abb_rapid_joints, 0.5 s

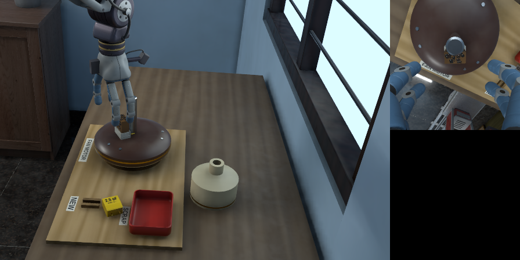R joints -56 36 90 0 54 117, 618 508 976, 0 0 -100, 50 -87 0, 95, tips 18 -56 147, 18 55 146, -18 55 146, -18 -55 147. Torso joints 416. Camera 766 -454 1523, 5 85 -53, 100 -1 7
MoveAbsJ [-56.4,36.1,89.7,-0.3,54.3,116.6], vmax, fine, tool0;
g_MoveTo 95.1;
Set_thumb [18.4,-56.2,146.7];
Set_index [18.4,54.9,146.5];
Set_middle [-18.4,55.0,146.4];
Set_ring [-18.4,-55.4,146.6];
Set_torso [415.8];

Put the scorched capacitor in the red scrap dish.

MoveAbsJ [-56.2,39.4,90.8,-0.3,49.7,116.5], vmax, fine, tool0;
g_MoveTo 62.2;
Set_thumb [18.4,-43.0,146.7];
Set_index [18.4,33.0,146.4];
Set_middle [-18.4,33.1,146.4];
Set_ring [-18.4,-33.1,146.6];
